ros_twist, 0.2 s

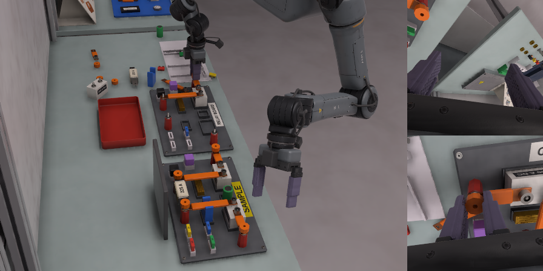R 144 -293 86, 0 0 -100, 23 97 0, 25. L 363 505 237, 31 41 -86, -26 90 34, 94. Base. Camera 970 1166 1098, -41 -68 -61, -87 49 5

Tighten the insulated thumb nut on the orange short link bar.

right_twist: {linear: {x: 0.000, y: 0.000, z: 0.000}, angular: {x: 0.00, y: 0.01, z: -0.02}}
right_gripper: {position: 0.035}
left_twist: {linear: {x: 0.000, y: 0.000, z: 0.000}, angular: {x: 0.00, y: 0.00, z: 0.00}}
left_gripper: {position: 0.094}
cmd_vel: {linear: {x: 0.000, y: 0.000}, angular: {z: 0.00}}
